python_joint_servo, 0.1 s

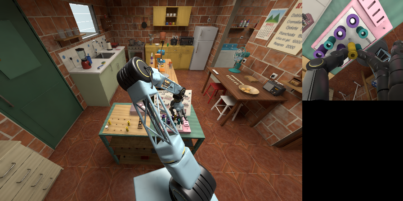R joints -28 47 -64 118 50 52 88, 572 -210 1035, -7 -4 -100, -88 -46 8, 16, tips 0 -21 175, 30 102 174, 0 19 177, -30 94 176. Torso joints 605. Base. Head -15 41. Camera 21 181 1765, 73 -20 -65, -27 -96 0
arm.servo_j([-0.483, 0.829, -1.114, 2.054, 0.870, 0.916, 1.540])
arm.gripper.move(0.016)
arm.move_thumb(0.000, -0.021, 0.175)
arm.move_index(0.030, 0.102, 0.174)
arm.move_middle(0.000, 0.019, 0.177)
arm.move_ring(-0.030, 0.094, 0.176)
torso.move(0.605)
base.move(0.000, 0.000, 0.000)
head.move(-0.268, 0.708)

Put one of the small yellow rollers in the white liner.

arm.servo_j([-0.463, 0.837, -1.089, 2.055, 0.891, 0.902, 1.525])
arm.gripper.move(0.002)
arm.move_thumb(0.000, -0.005, 0.170)
arm.move_index(0.030, 0.108, 0.170)
arm.move_middle(0.000, -0.005, 0.167)
base.move(0.000, 0.000, 0.001)
